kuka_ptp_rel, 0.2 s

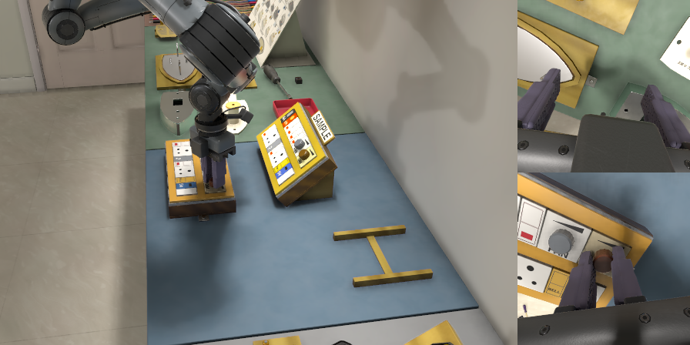R joints 56 56 -109 123 -56 -40 -66, 232 -243 66, 0 0 -100, 54 -84 0, 21. L joints -25 1 14 131 0 -100 -5, 293 357 151, 10 14 -99, 14 -98 -12, 94. Torso joints 560. Base. Camera 80 -1340 789, 19 82 -54, 97 -23 0

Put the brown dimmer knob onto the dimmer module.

R: PTP_REL {A1 -0.57, A2 -0.15, A3 -0.19, A4 -0.74, A5 1.04, A6 -0.17, A7 -0.95}
R: GRIP(10.2)
L: PTP_REL {A1 -0.02, A2 -0.03, A3 0.09, A4 0.03, A5 0.01, A6 -0.01, A7 -0.10}
